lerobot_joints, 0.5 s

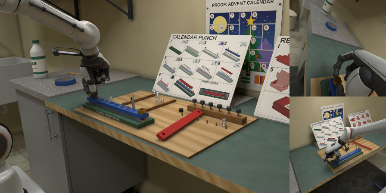R joints -17 -3 117 25 44 -70, 529 243 918, 3 2 -100, 62 78 3, 2, tips 12 48 155, 39 80 156, 9 62 100, -14 58 88, -31 58 80. Torso joints 363. Base. Camera -57 -750 1229, 63 72 -28, 74 -67 -5
{"j1.pos": -16.7, "j2.pos": -2.6, "j3.pos": 117.0, "j4.pos": 24.6, "j5.pos": 43.5, "j6.pos": -69.7, "grip.pos": 2, "thumb_x.pos": 11.8, "thumb_y.pos": 47.7, "thumb_z.pos": 155.1, "index_x.pos": 38.7, "index_y.pos": 80.0, "index_z.pos": 156.0, "middle_x.pos": 9.3, "middle_y.pos": 62.4, "middle_z.pos": 99.7, "ring_x.pos": -14.0, "ring_y.pos": 58.0, "ring_z.pos": 88.5, "little_x.pos": -30.9, "little_y.pos": 58.1, "little_z.pos": 79.7, "t1.pos": 362.7, "forward.pos": 0.0, "left.pos": 0.0, "turn_left.pos": 0.0}

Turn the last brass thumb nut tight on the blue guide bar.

{"j1.pos": -16.5, "j2.pos": -2.4, "j3.pos": 116.7, "j4.pos": 24.6, "j5.pos": 43.8, "j6.pos": -70.1, "grip.pos": 0, "thumb_x.pos": 21.4, "thumb_y.pos": 52.0, "thumb_z.pos": 152.3, "index_x.pos": 29.9, "index_y.pos": 77.2, "index_z.pos": 153.7, "middle_x.pos": 9.3, "middle_y.pos": 62.4, "middle_z.pos": 99.0, "ring_x.pos": -14.0, "ring_y.pos": 58.0, "ring_z.pos": 88.6, "little_x.pos": -30.5, "little_y.pos": 58.2, "little_z.pos": 79.7, "t1.pos": 362.6, "forward.pos": 0.2, "left.pos": 0.0, "turn_left.pos": 0.0}
